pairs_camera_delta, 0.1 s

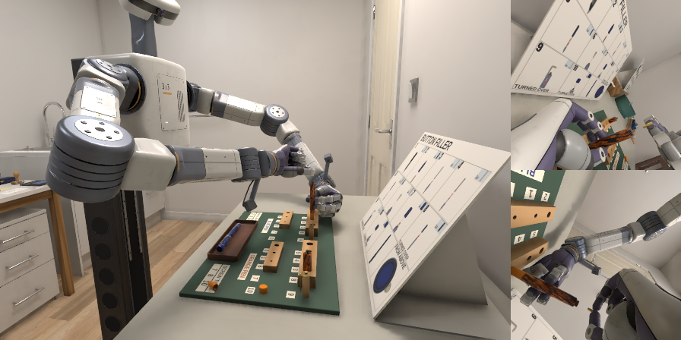R 158 0 781, 99 11 10, -7 -24 97, 0, tips 18 36 106, 19 53 108, 7 44 65, -10 42 58, -22 41 52. L 161 85 798, -72 10 -68, -68 -29 67, 10, tips 15 -33 125, 24 -57 126, 6 -60 126, -10 -43 55, -22 -42 51. Base. Camera 1121, -3 -98 -18

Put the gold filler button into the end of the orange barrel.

R: position x=+0 y=+10 z=+2 rotation rx=-0.1 ry=+0.0 rz=+0.3 thumb thumb_x=+0 thumb_y=+4 thumb_z=-2 index index_x=+1 index_y=-4 index_z=-2 middle middle_x=+0 middle_y=+0 middle_z=+0 ring ring_x=+0 ring_y=+0 ring_z=+1 little little_x=+0 little_y=+0 little_z=+0 | L: position x=+0 y=+0 z=+0 rotation rx=+0.0 ry=-0.1 rz=+0.0 grip=-10 thumb thumb_x=+1 thumb_y=-9 thumb_z=-2 index index_x=-2 index_y=+6 index_z=-2 middle middle_x=+0 middle_y=+3 middle_z=-1 ring ring_x=+0 ring_y=+1 ring_z=+0 little little_x=+0 little_y=+0 little_z=+0 | base forward=+0 left=+0 turn_left=+0.0
